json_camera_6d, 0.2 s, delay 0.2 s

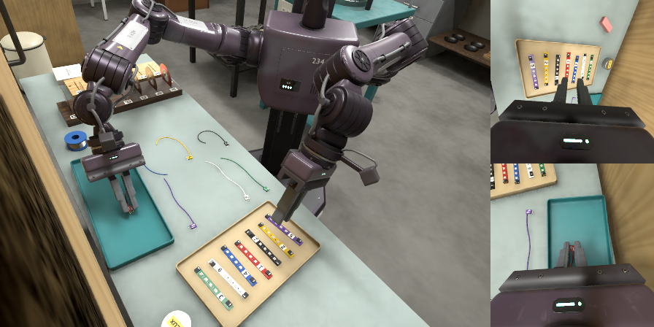R -246 87 669, 24 94 23, -82 33 -46, 9. L 67 93 572, -43 84 34, -58 4 -81, 18. Camera 578, 10 -71 -69
{"right": {"position": [-0.246, 0.087, 0.669], "rotation": [0.512, 0.077, -0.856, -0.824, 0.325, -0.464], "gripper": 0.009}, "left": {"position": [0.067, 0.093, 0.572], "rotation": [0.694, 0.546, -0.469, -0.579, 0.036, -0.815], "gripper": 0.018}}

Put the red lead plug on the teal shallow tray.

{"right": {"position": [-0.247, 0.094, 0.675], "rotation": [0.507, 0.079, -0.858, -0.825, 0.332, -0.457], "gripper": 0.000}, "left": {"position": [0.068, 0.092, 0.572], "rotation": [0.694, 0.547, -0.469, -0.579, 0.035, -0.815], "gripper": 0.018}}
